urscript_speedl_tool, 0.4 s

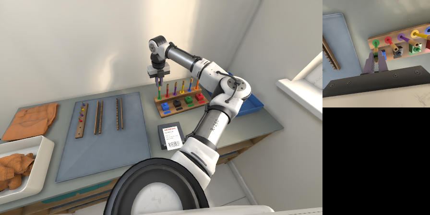R -12 476 557, 1 100 1, 94 -1 34, 11. Base. Camera 1462, 0 78 63, 100 0 0

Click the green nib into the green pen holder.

speedl(in_tool([0.000, 0.000, 0.007, 0.00, 0.00, 0.00]), a=5)
rq_move(190)
set_base([0.000, 0.000, 0.000])
